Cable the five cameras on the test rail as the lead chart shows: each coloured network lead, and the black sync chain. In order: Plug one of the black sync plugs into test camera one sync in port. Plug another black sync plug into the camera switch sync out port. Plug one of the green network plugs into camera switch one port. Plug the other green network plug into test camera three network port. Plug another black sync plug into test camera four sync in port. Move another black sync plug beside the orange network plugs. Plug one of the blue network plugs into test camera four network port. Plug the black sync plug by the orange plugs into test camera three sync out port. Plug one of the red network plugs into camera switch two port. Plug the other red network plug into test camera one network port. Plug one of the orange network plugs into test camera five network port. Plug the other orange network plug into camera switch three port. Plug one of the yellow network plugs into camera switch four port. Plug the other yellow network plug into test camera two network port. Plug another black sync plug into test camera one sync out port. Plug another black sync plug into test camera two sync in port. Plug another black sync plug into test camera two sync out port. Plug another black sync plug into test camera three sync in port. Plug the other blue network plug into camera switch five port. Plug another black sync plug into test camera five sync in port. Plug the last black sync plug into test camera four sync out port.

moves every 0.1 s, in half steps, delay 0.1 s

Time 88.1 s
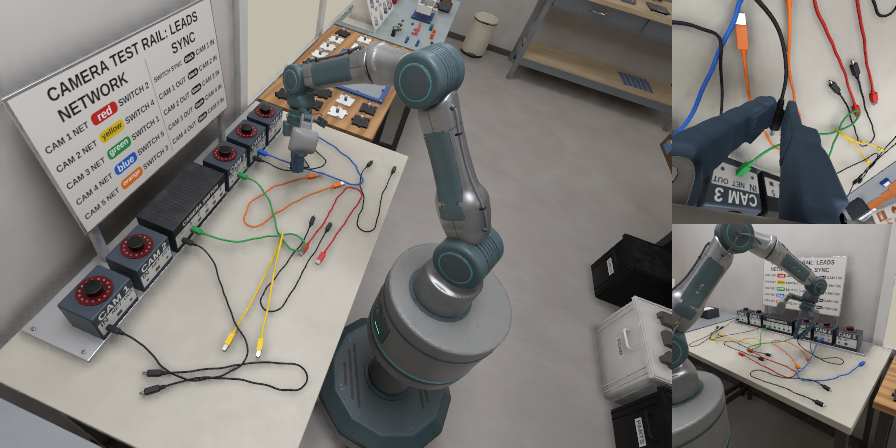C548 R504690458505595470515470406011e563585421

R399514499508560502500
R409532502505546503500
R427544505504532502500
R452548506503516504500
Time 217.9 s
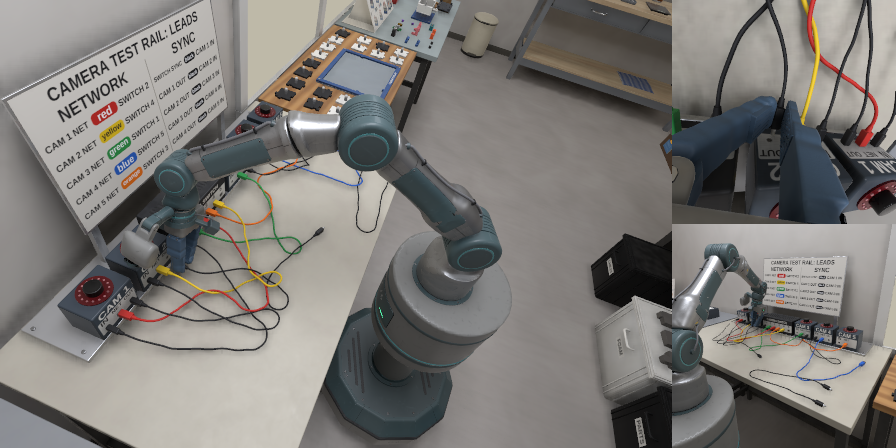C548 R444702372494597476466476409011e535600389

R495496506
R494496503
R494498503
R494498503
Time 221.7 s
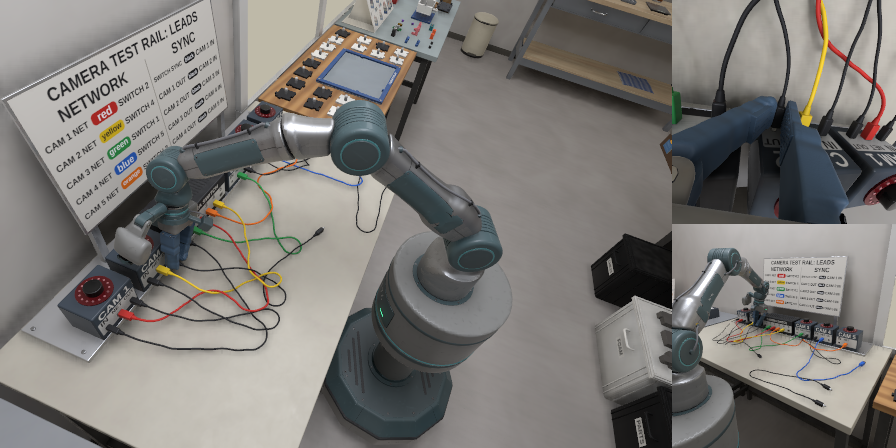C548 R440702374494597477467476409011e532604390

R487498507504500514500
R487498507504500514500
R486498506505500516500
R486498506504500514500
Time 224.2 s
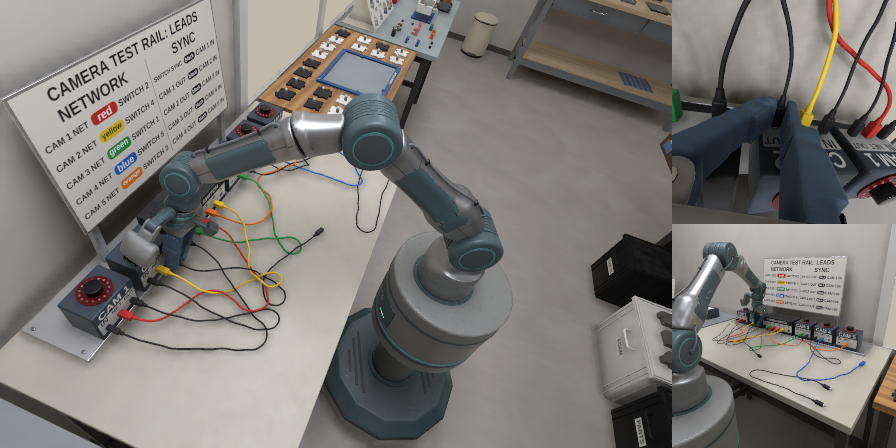C548 R440702375482596481469476408011e536599389

R491494504495500484500
R491494504493500483500
R494494503492498485500
R496494503492500485500
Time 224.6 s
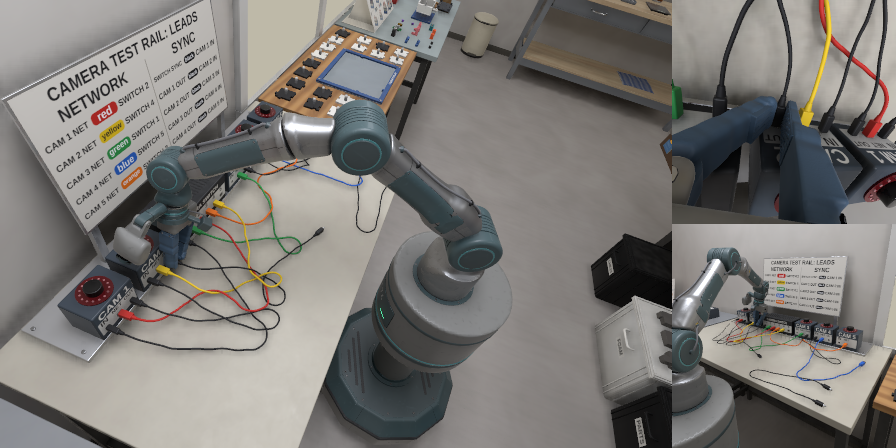C548 R439701375492597478467477409011e532604390

R494496503496502491500
R492498503499500502500
R491498504500500504500
hold
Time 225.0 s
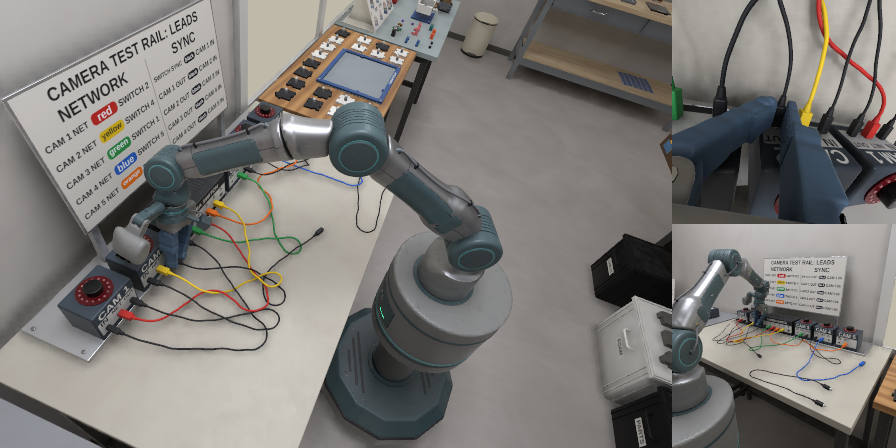C548 R440701375494597477467477409011e532604390

R494498503
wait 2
R497498501
R502498501498500499510
R503498499498500499504
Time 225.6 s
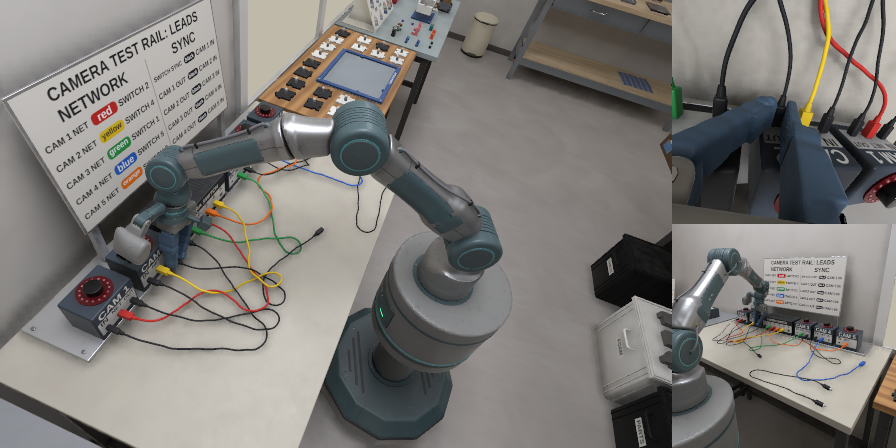C548 R440701375493597477467476409011e532604390

hold
hold
hold
hold
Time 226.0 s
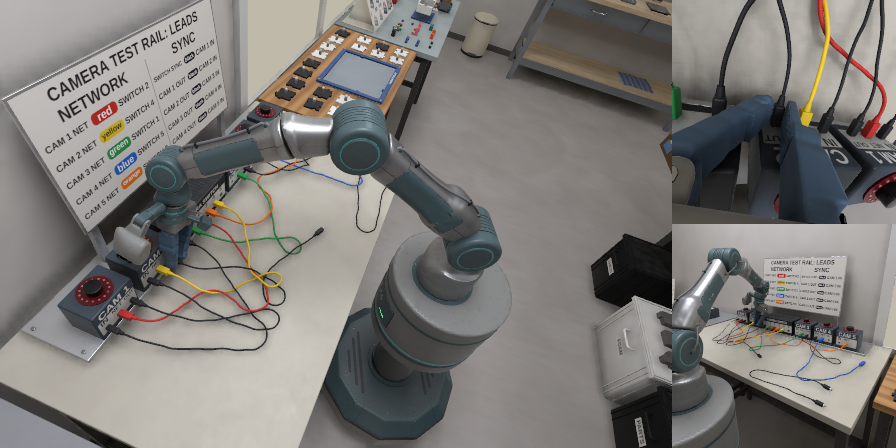C548 R440701374493597477467476409015e533603390

hold
R507498499
R513498498500500500485
R513496498
hold
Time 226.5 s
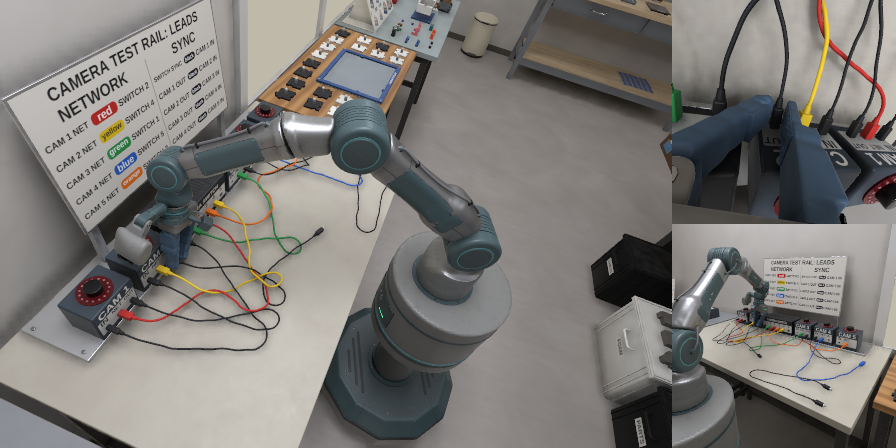C548 R441702374494597477467476409014e533603390

hold
hold
hold
R504498500501502503500
R499498502502502505500
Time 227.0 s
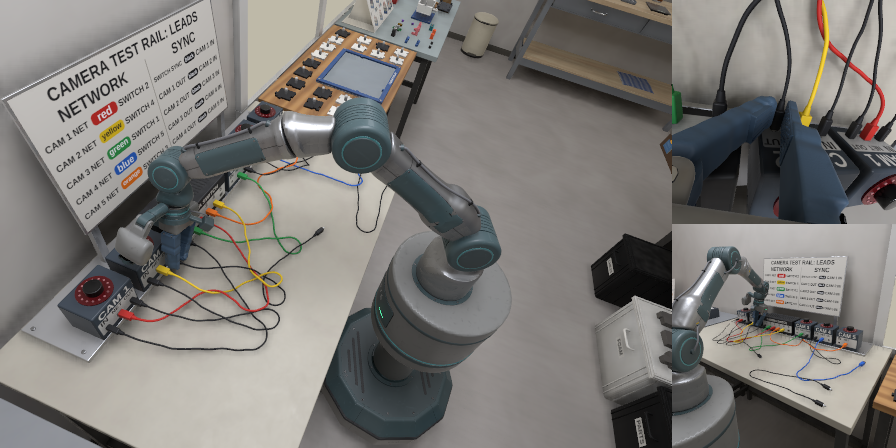C548 R441702374493597477468476409011e534602390

R494498503503500506500
R488500505503500508500
R483500507503500511500
R486500506503500508500
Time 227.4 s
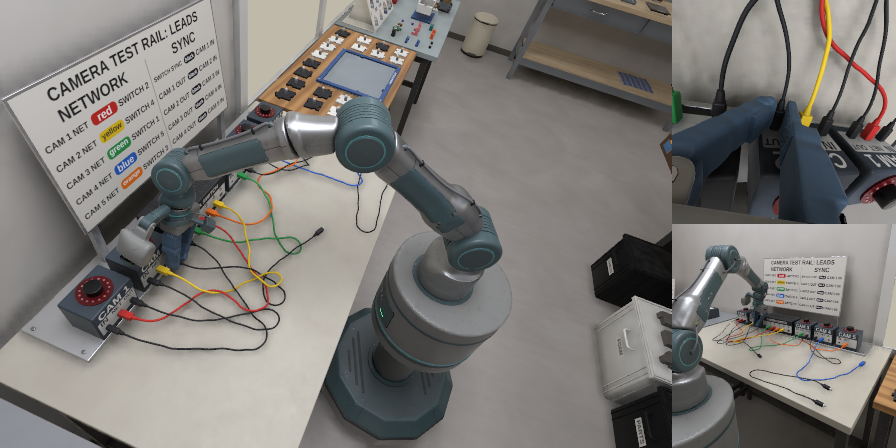C548 R440702374489597478468476408011e534601389

hold
R488498505498500499500
R488496505497500494500
R488494505497500492500
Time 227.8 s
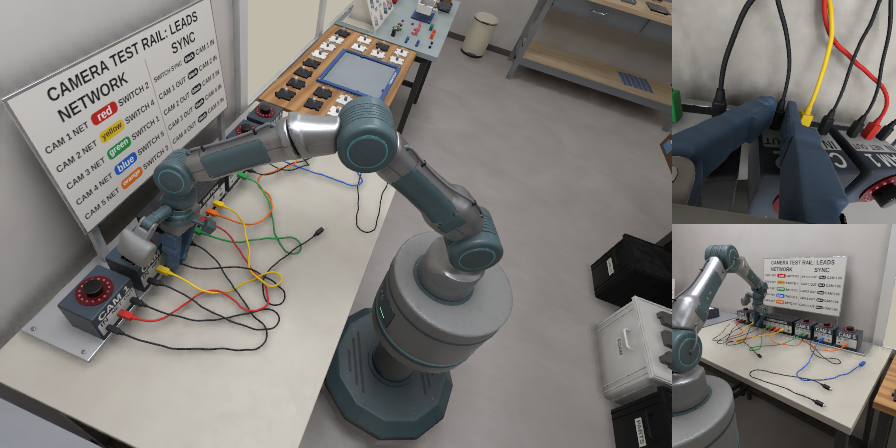C548 R440702374489597478468476408011e534602389

R491494504497500492500
R491494504497500494500
hold
R490498506500500504500
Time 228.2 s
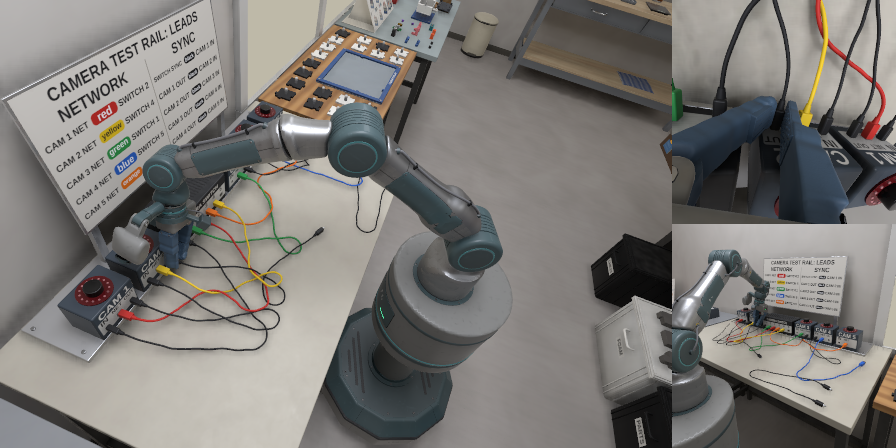C548 R440701374497597476466477409011e531605390

R491498504501500507500
hold
hold
R494496503
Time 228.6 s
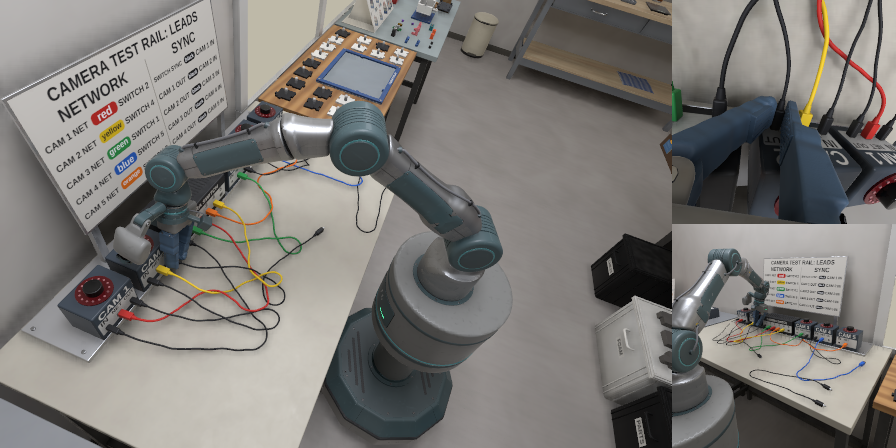C548 R440701374494597477467476409011e532604390

R499498502501500503510
R499496502501500503504
R499494502
R501482503
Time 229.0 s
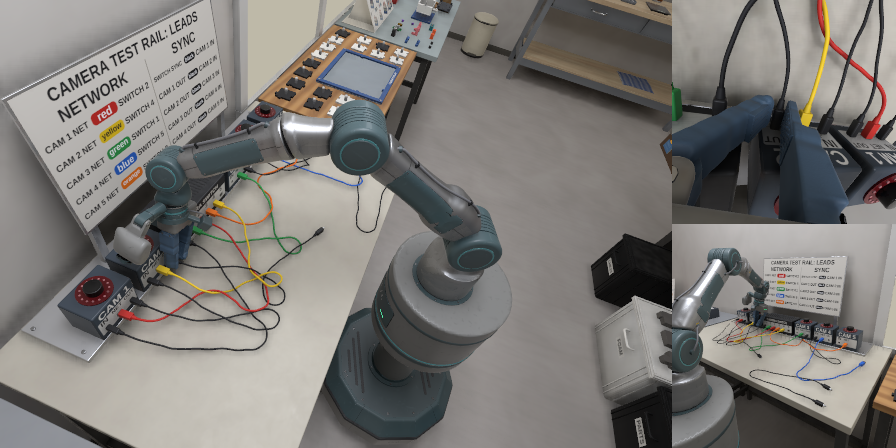C548 R440701374494597477467476409021e532604390

R507466504499502502518
R528454508499514502500
R549452514497528501500
R564466525497546501500
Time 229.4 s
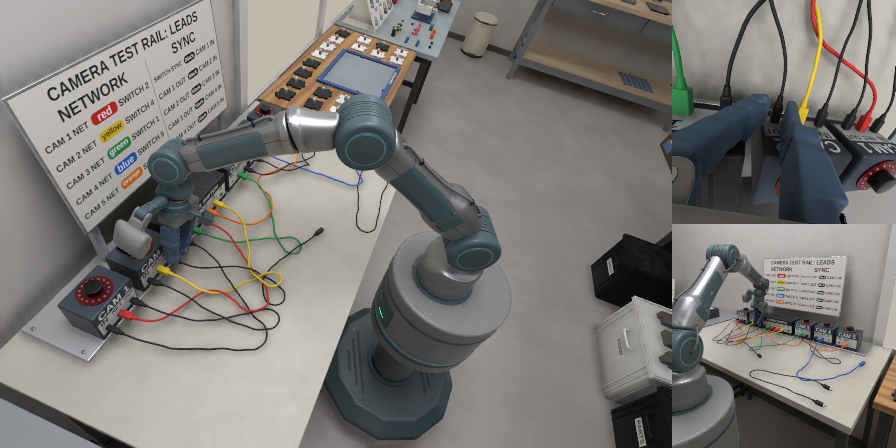C548 R442696375492597477463476410027e536599390

R571484533499562502500
R568496534499568502500
R562500533498570504500
R557502533499570502500
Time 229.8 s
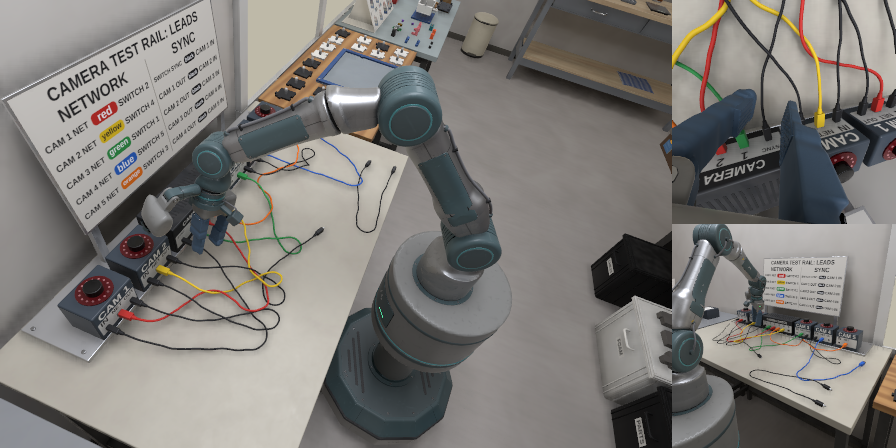C548 R456692382481596481430473434034e552584392

R556500532501568503500
R555500529501568503500
R557500530501570503500
R557500533503570504500
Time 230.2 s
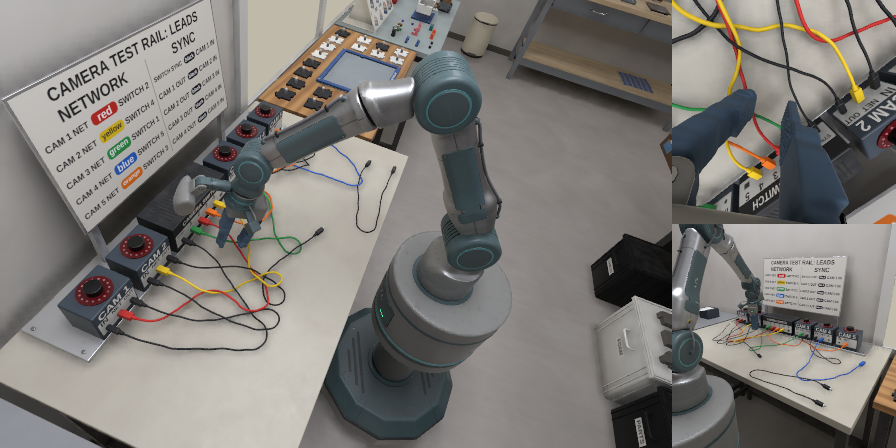C548 R468693388471595492407470478034e564575392

R559502533503570504500
R565502534504570502500
R571502537504568502500
R573500541504562502500
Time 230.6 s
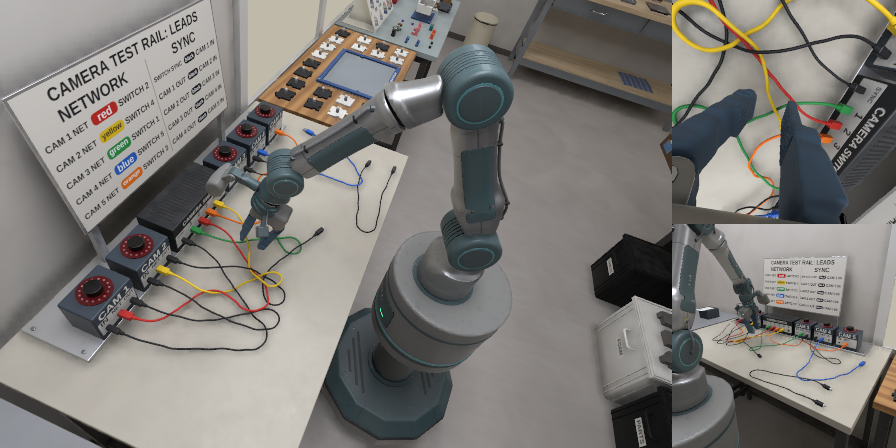C548 R481693396469595509410467528034e574571390

R576502540504552500500
R567502535503532499500
R552500525
R530500516
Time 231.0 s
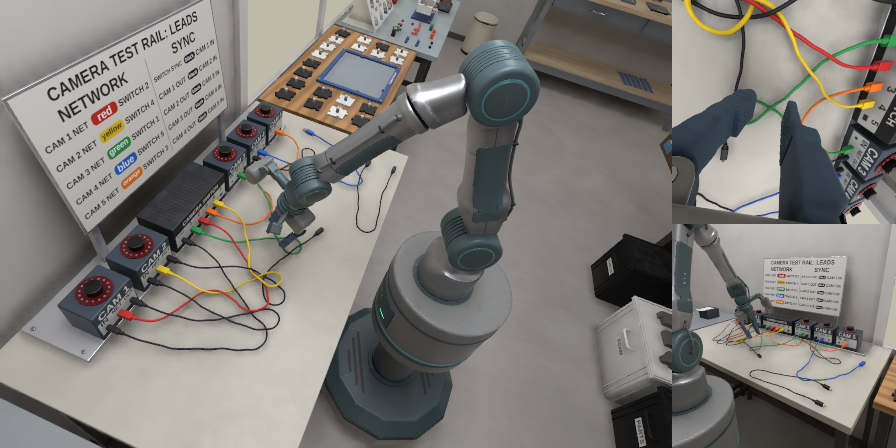C548 R496694404473594522427465558034e583568390

hold
hold
hold
R503496499
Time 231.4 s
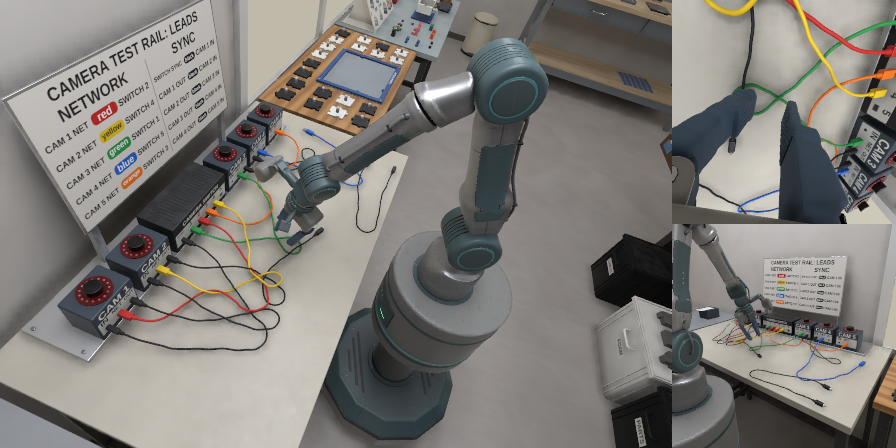C548 R500694406474594522427466559034e585567391

hold
R503496499
hold
R503496499
hold
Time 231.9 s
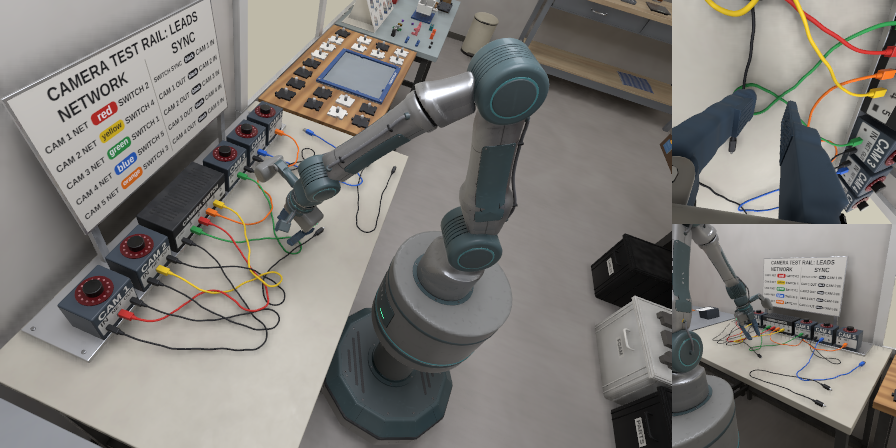C548 R500694405474594522427466559034e585567391

hold
hold
B496498500
B485494500
B471488500
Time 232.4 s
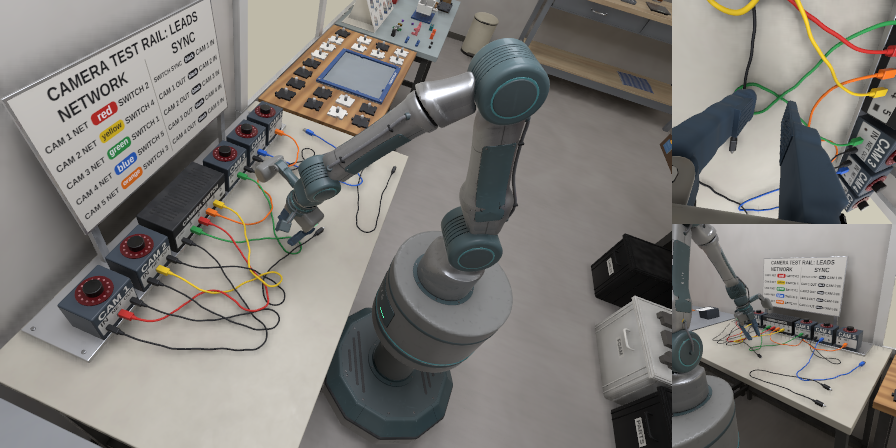C548 R501694406474594522427466559034e586567391

B459483500
B453481500
R502500501500500500500 B455482500
R498500499 B462485500
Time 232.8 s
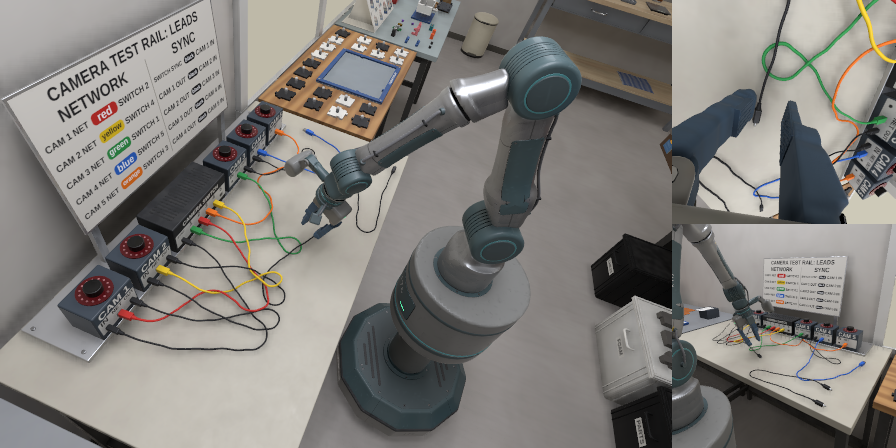C548 R519694414474594522427466559034e602567399

B475490500
B489496500
hold
hold
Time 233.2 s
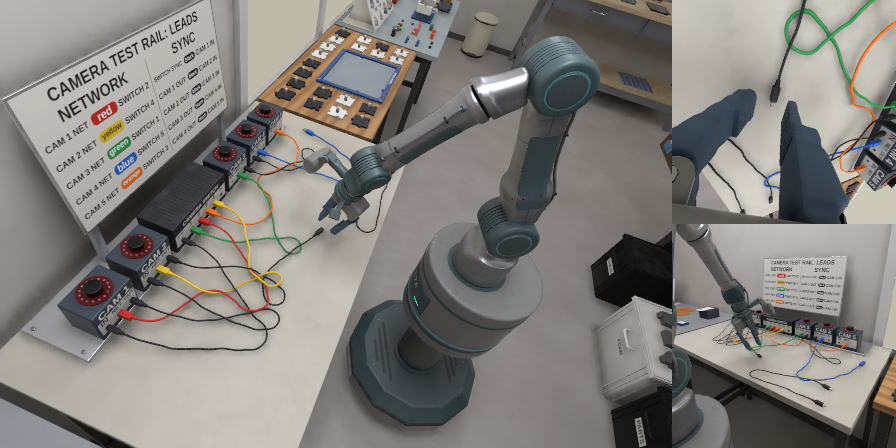C548 R528694418474594522427466559034e612567404

hold
hold
R496524503499500502483
R488550505
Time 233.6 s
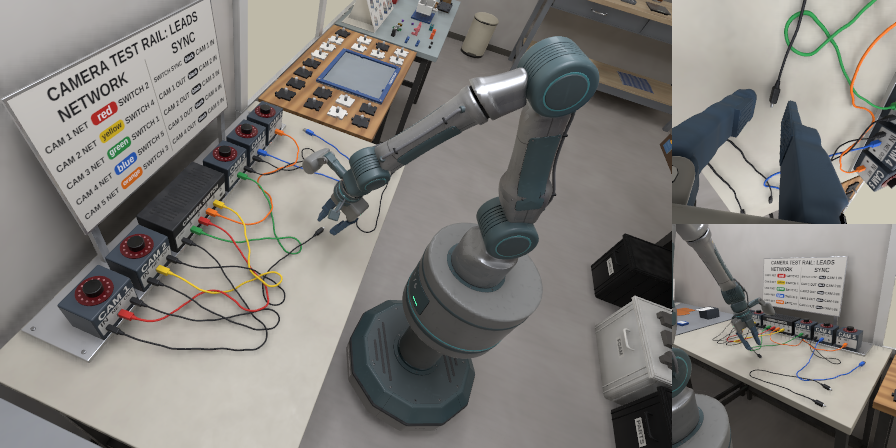C548 R527694418474594522427465559034e612567404

R486560506500498500500
R489550503499498502500
R494534503
R498518504
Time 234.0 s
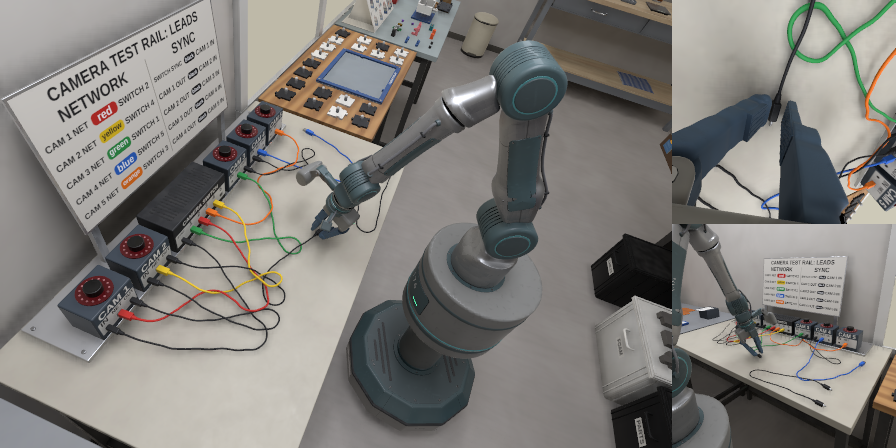C548 R524707419473594521426466558017e601571404

R499510502
R500508500
R500506500
R502504501
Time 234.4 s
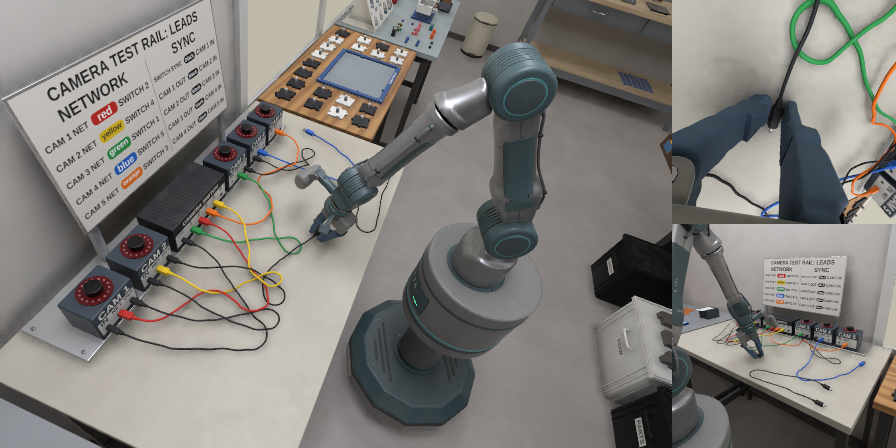C548 R523710420473594521426466558017e598572404

R502504501500500500484
hold
R502502501
hold
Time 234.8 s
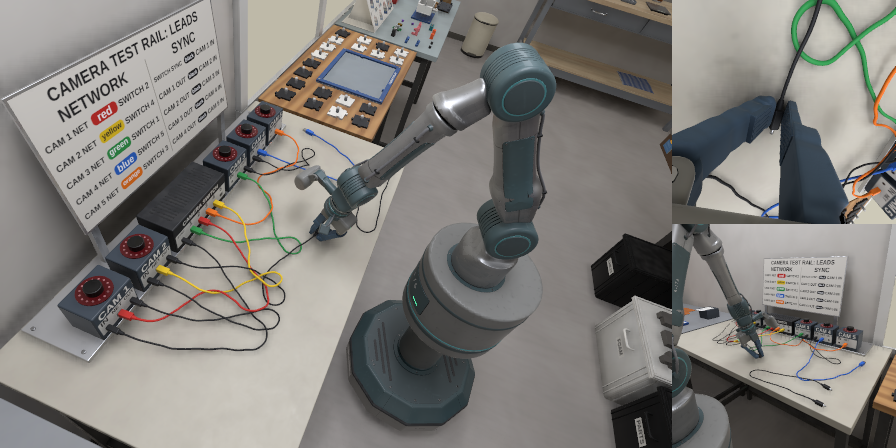C548 R524710420473594521426466558011e597573405

hold
hold
R503482499
R503460499500498500500
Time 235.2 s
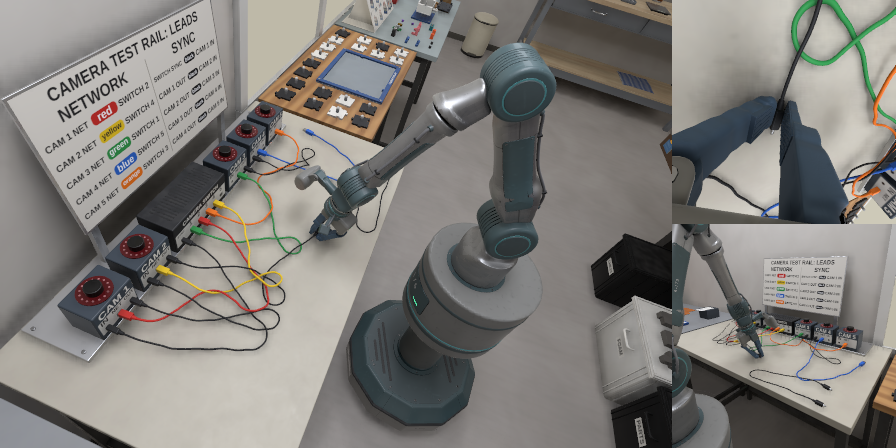C548 R524710420473594521426466558011e597573404

R500432500499486497500
R491420504497474494500
R474430511495460493500
R459448514494450490500
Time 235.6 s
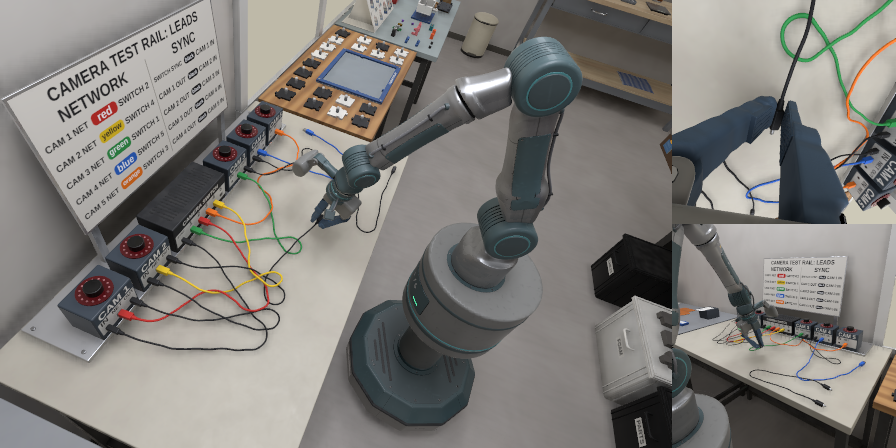C548 R522696420473595516418469548011e607569405

R449464520498442487500
R442478524498436487500
R439488526499430486500
R440494527500428487500
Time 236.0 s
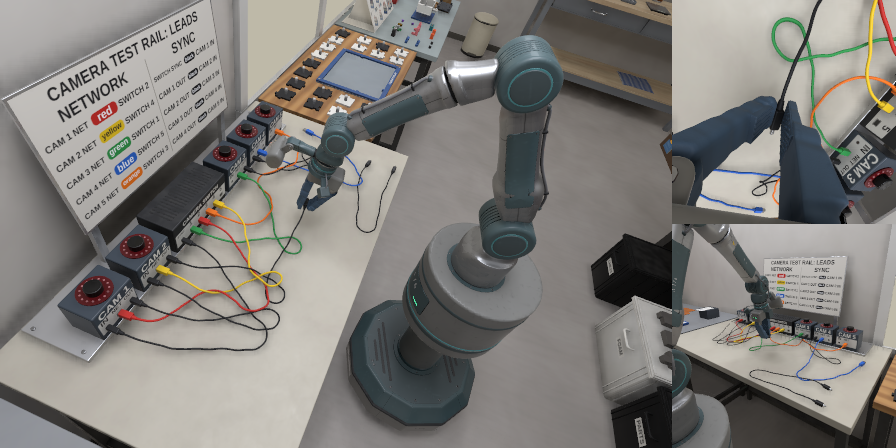C548 R510689425479598502403479507011e602570410

R443498527504430488500
R445498527507430488500
R442498528507430488500
R441498530508430489500
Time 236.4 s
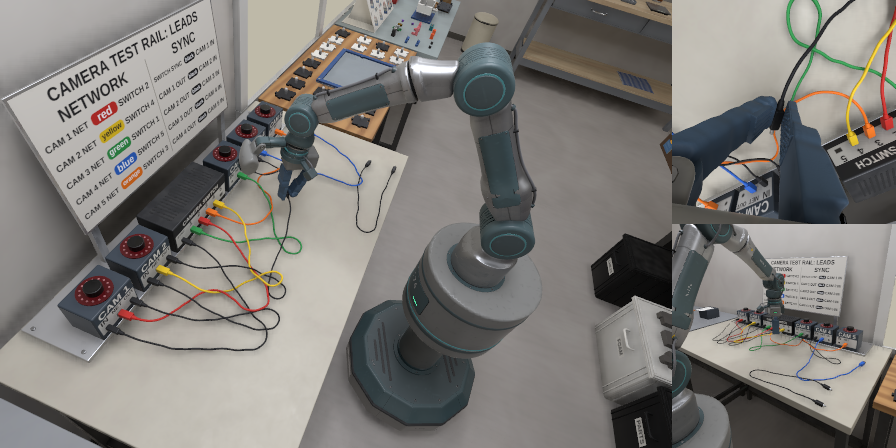C548 R497689431491600497411490455011e587579415

R438502533512430490500
R432506534514430491500
R429518533513434493500
R429536533511442497500
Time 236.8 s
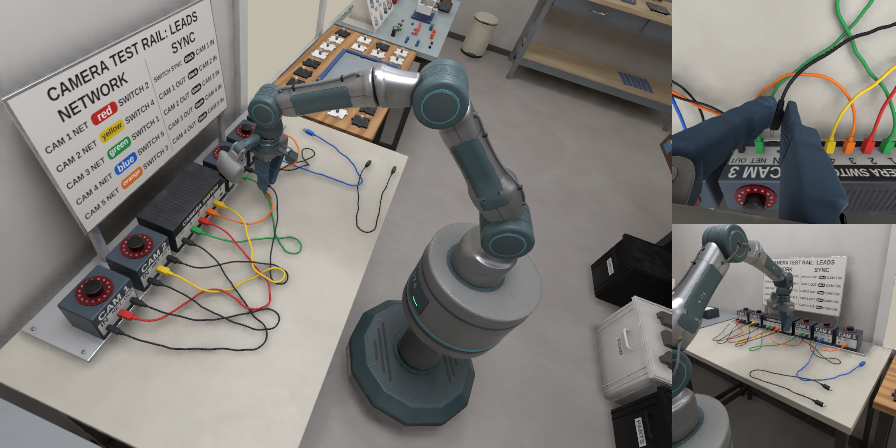C548 R482690439499600502446502416011e572591418

R440548527510458498500
R458550519
R478538507503496504500
R495516502
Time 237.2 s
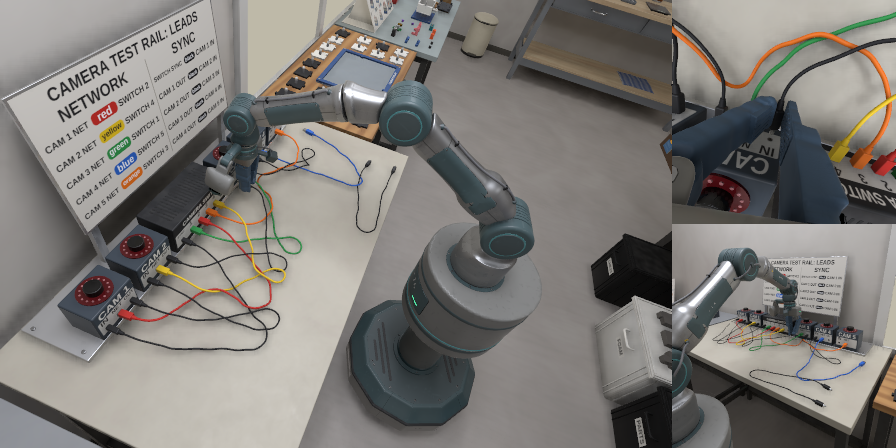C548 R471701444501600507468507405011e560606420

R501500498
R501496498500500500500
hold
R503498499
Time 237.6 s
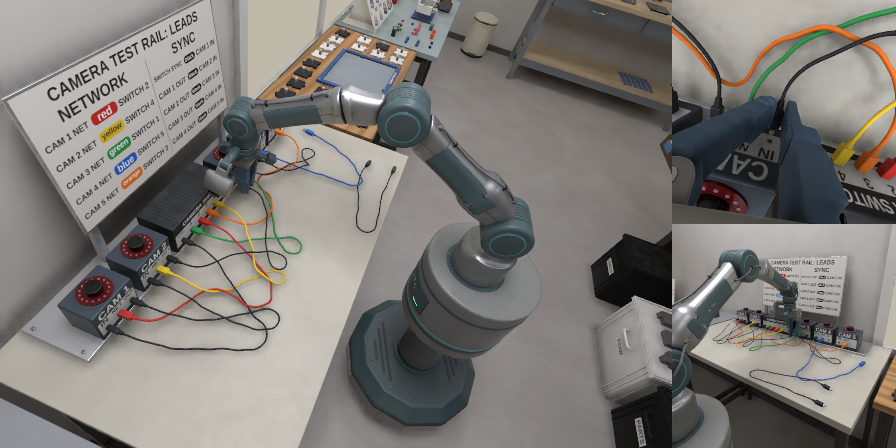C548 R470702444500600508469507405011e559607421

hold
hold
R498496499
R494494499500502500500
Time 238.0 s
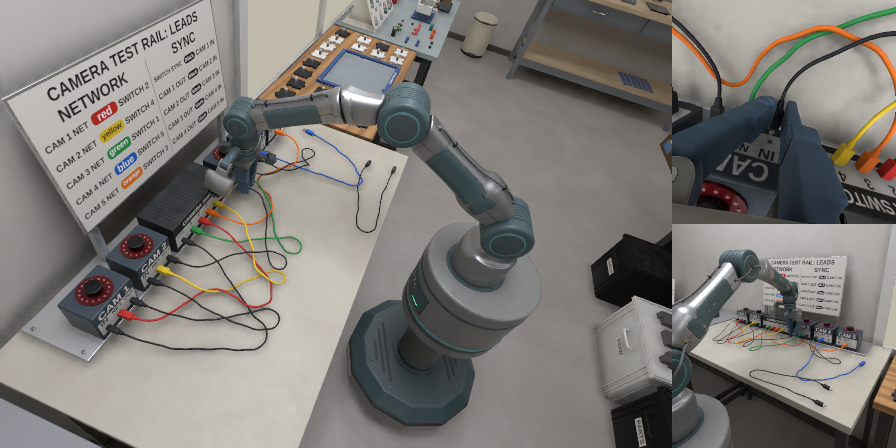C548 R470702444500600507469507405011e559607421

R492494498
R493496501
R495498502
R495498502
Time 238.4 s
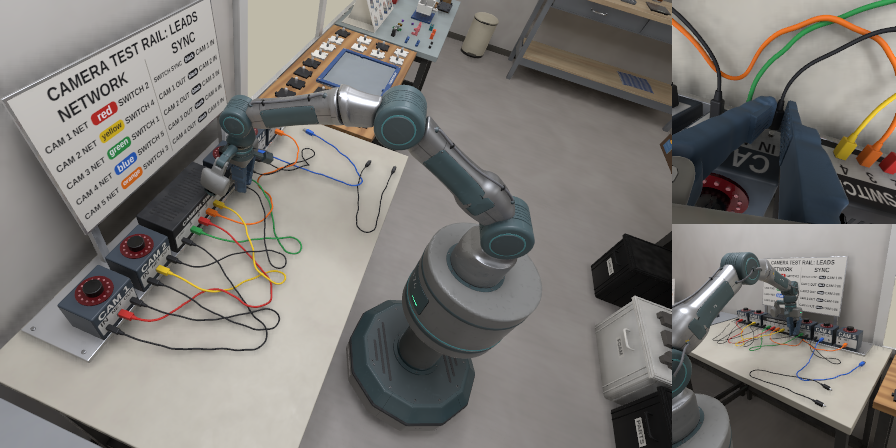C548 R468702445500600507468507406011e558609421

R493496501
R492496503
R490496502
R489496503
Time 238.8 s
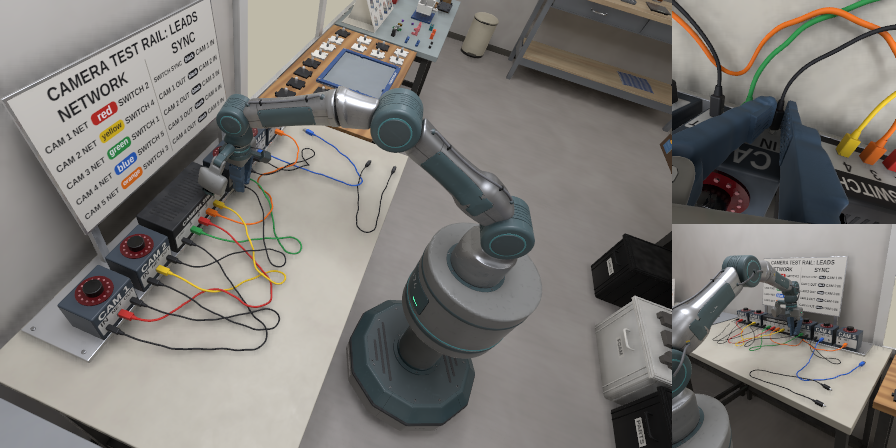C548 R467702445501600507468507406011e556611421

R486496504
R486496504
R486498504
hold
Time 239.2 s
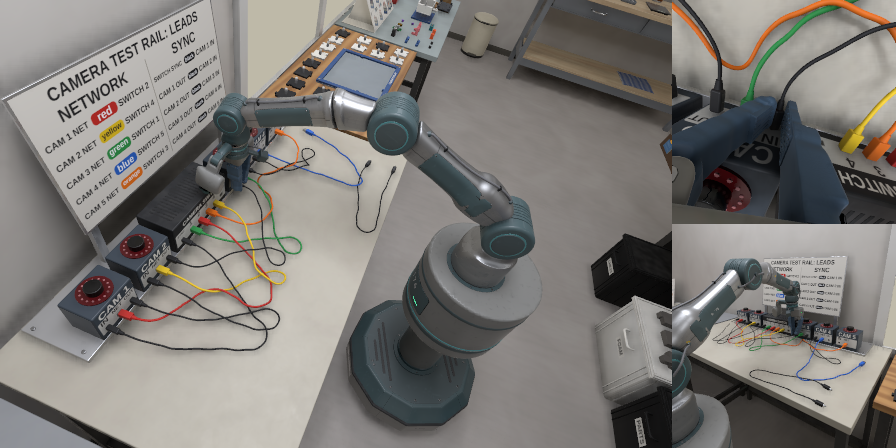C548 R465702446501600507468507406011e555614422

hold
R497498501
R500498500501498503510
R503496499501498503504
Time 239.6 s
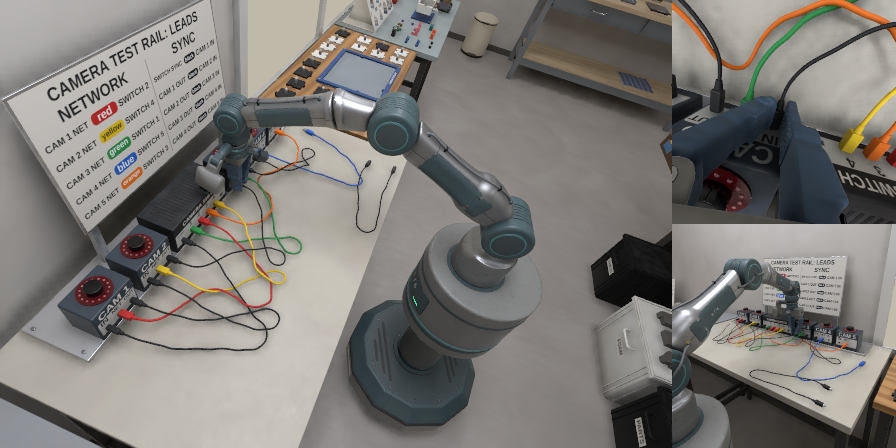C548 R465702446501600507468507406011e555614422

hold
hold
R501496498500500500500
hold
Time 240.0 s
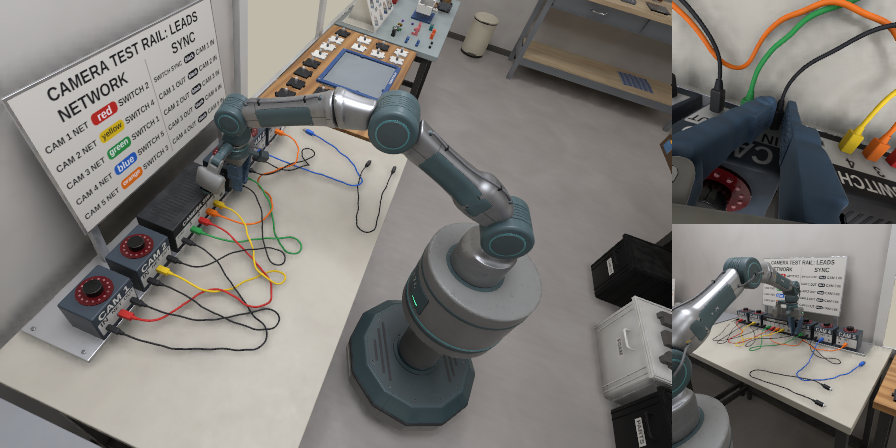C548 R465702446500600507468507406011e555613422

R501494498
R503482499
R505468503500500500513
R520454517499500502500
